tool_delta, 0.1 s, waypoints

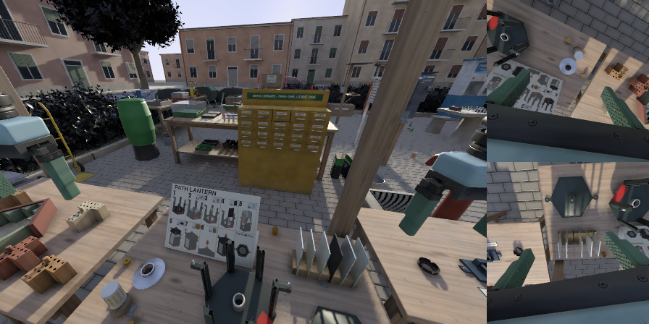R 327 213 181, -1 100 0, -100 -1 4, 110. L -355 173 224, 0 100 0, -100 0 4, 110. Base. Camera 1434, 0 47 88, 100 0 0

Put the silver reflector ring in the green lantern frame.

R503469506500500500500 L500500500500500500500 B500500500
